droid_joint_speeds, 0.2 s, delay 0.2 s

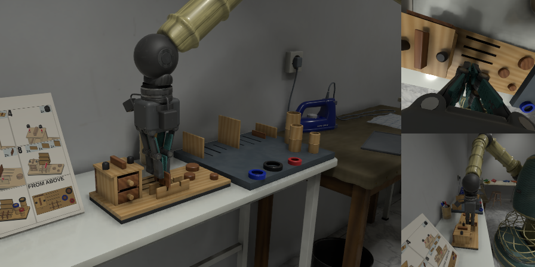R joints 124 -7 53 96 -51 -53 84, 619 249 72, 0 0 -100, -12 -99 0, 3. Torso joints 411. Camera 20 766 377, 65 -71 -28, -73 -68 2

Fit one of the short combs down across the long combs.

[-0.02, -0.01, -0.02, 0.00, -0.01, 0.03, 0.00, 1.00, 0.000]
